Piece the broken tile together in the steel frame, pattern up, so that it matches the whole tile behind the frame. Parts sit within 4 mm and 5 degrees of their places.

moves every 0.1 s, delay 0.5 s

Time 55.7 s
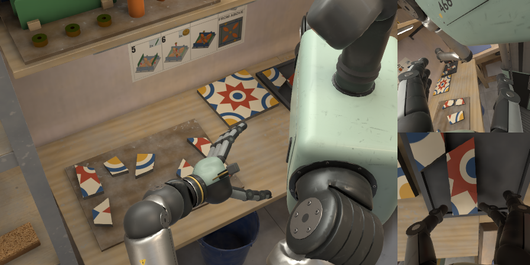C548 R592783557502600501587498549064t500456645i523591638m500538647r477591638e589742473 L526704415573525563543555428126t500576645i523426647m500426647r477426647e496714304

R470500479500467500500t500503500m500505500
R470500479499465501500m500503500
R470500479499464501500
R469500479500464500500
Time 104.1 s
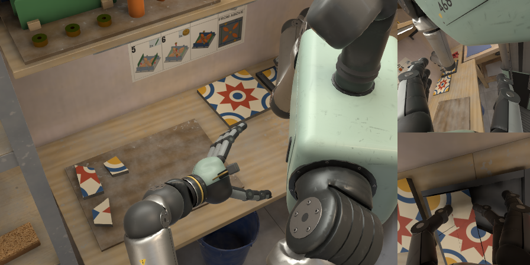C548 R577788588483597516592510538037t500470645i523578645m500524646r477589640e561738496 L526704415573525563543555428126t500576645i523426647m500426647r477426647e496714304

R501497499t500499500m500501500
Rt500497500i500511494m500505500r500506496
Rt500498500i500514492
Rt500499500i500514492r500511492
Rt500501500i500512492
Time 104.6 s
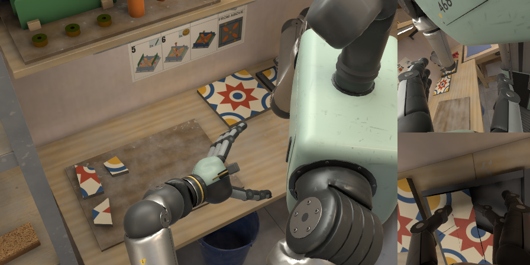C548 R577787588483597516592510538039t500469645i523578645m500526647r477589640e561738496 L526704415573525563543555428126t500576645i523426647m500426647r477426647e496714304

R501498499t500499500i500509493m500502500r500507494
R500493499t500495500i500508494m500506500r500505496
R499486498t500492500i500506495m500509500
R495482495501500498500t500492500m500508500
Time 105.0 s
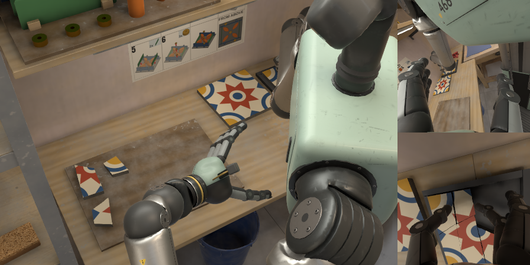C548 R577787588483597516592510538045t500467645i523589639m500530647r477593637e561738496 L526704415573525563543555428126t500576645i523426647m500426647r477426647e496714304

R488481489502500496500
R474484478502500496500r500501499
R460488468501500496500
R453494462500499497500
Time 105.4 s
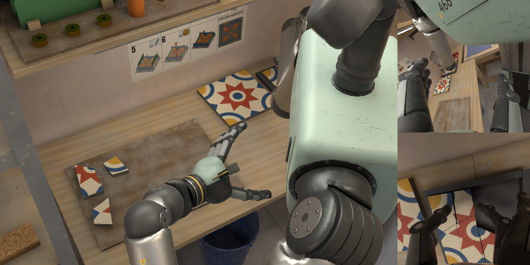C548 R577785588483597517592510539051t500465645i523600631m500533647r477602630e563738496 L526704415573525563543555428126t500576645i523426647m500426647r477426647e496714304

R453499461499499498500
R452501462
R453501463498500500500
R453501462497500500500
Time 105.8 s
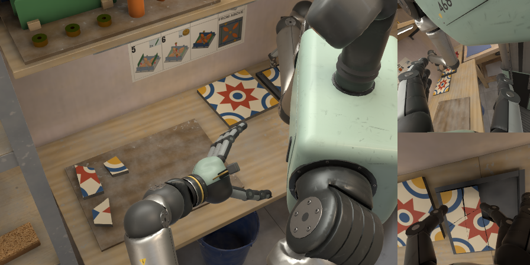C548 R568778581489598519592503538063t500459645i523602629m500540647r477602630e570742486 L526704415573525563543555428126t500576645i523426647m500426647r477426647e496714304

R453501462497499500500
R453500463498499500500
R453500463498500499500
R454500463497500499500
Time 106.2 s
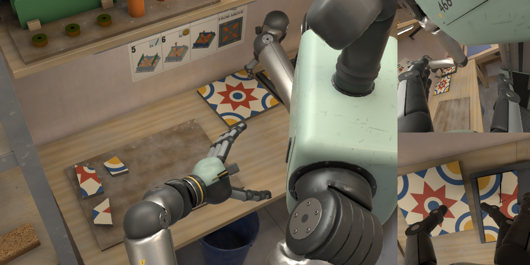C548 R547777565493598519592500539063t500459645i523602629m500540647r477601630e578743477 L526704415574525563543555428126t500576645i523426647m500426647r477426647e496714304

R454499464
R453499465498499500500
R453499465497500500500
R453499464497500500500
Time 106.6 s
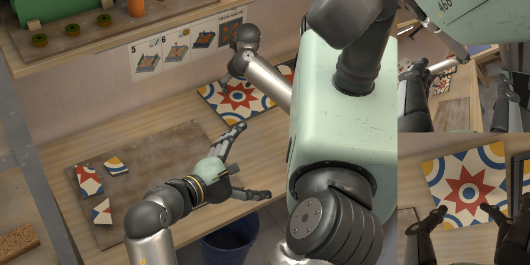C548 R526777549494599516592499539063t500458645i523602629m500540647r477601630e584742479 L526704415573525563543555428126t500576645i523426647m500426647r477426647e496714304

R454499465498500500500
R454499465498500500500
R454499465498500499500
R453499465498500499500
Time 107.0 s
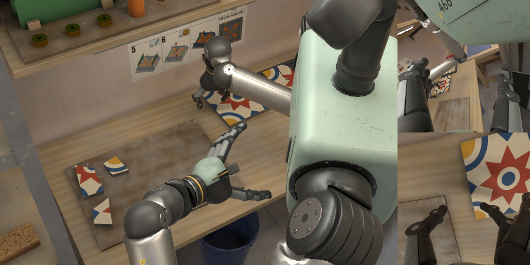C548 R504777533495599513592499540063t500458645i523602629m500540647r477601630e579740487 L526704415573525563543555428126t500576645i523426647m500426647r477426647e496714304

R453499466498499500500
R452499465498499500500
R453499465498500500500
R454499465498500500500
